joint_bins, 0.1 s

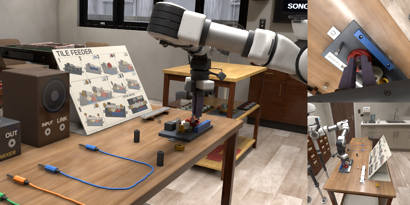R joints -20 103 99 118 83 76 33, 579 -264 62, 0 1 -100, -78 63 0, 12. Torso joints 615. Base. Camera 275 961 373, 35 -91 -22, -93 -37 5

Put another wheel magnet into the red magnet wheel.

128 128 128 128 128 128 128 0 128 128 128 128
